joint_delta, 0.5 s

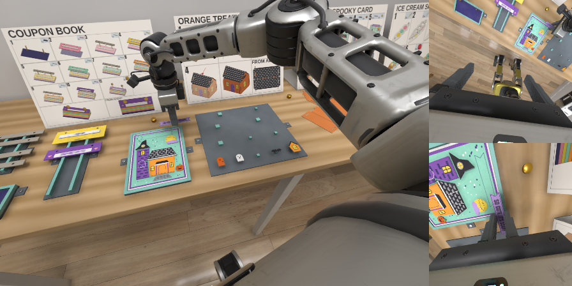R joints 98 18 -111 67 -75 76 -32, 547 -113 48, -1 0 -100, 98 -22 -1, 17. L joints 163 24 -131 75 150 -109 37, 362 178 454, 0 0 -100, 0 -100 0, 110. Torso joints 359. Base. Head -27 48. Camera 110 -36 406, 59 -30 -75, -46 -89 0

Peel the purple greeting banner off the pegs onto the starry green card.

R473396512423500500532483 B500500500
